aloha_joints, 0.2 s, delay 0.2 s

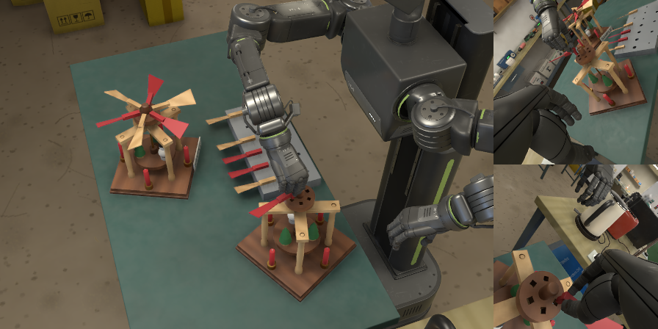R joints 103 -4 -87 77 116 -60 -27, 401 219 244, 3 1 -100, -27 96 0, 2, tips 13 28 104, 13 47 105, 6 38 53, -8 36 47, -18 35 43. L joints 72 137 -59 128 136 -67 -44, 236 423 262, 0 0 -100, -82 58 0, 36, tips 12 -15 104, 18 -63 105, 3 -64 105, -10 -64 102, -23 -66 92. Torso joints 662. Base. Camera 739 935 1233, -21 -62 -75, -94 33 -1
[1.257, 2.396, -1.038, 2.236, 2.376, -1.177, -0.762, 0.44, 0.012, -0.015, 0.104, 0.018, -0.063, 0.105, 0.003, -0.064, 0.105, -0.010, -0.064, 0.102, -0.023, -0.066, 0.092, 1.798, -0.077, -1.521, 1.347, 2.029, -1.049, -0.469, 0.02, 0.013, 0.028, 0.104, 0.013, 0.047, 0.105, 0.006, 0.038, 0.053, -0.008, 0.036, 0.047, -0.018, 0.035, 0.043, 0.662, 0.000, 0.000, 0.000]

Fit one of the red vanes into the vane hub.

[1.257, 2.396, -1.039, 2.236, 2.377, -1.178, -0.762, 0.45, 0.012, -0.015, 0.104, 0.018, -0.063, 0.105, 0.003, -0.064, 0.105, -0.010, -0.065, 0.102, -0.023, -0.066, 0.091, 1.807, -0.085, -1.531, 1.344, 2.022, -1.056, -0.460, 0.00, 0.014, 0.036, 0.102, 0.014, 0.039, 0.102, 0.006, 0.038, 0.052, -0.008, 0.035, 0.048, -0.018, 0.035, 0.043, 0.662, 0.000, 0.000, 0.000]
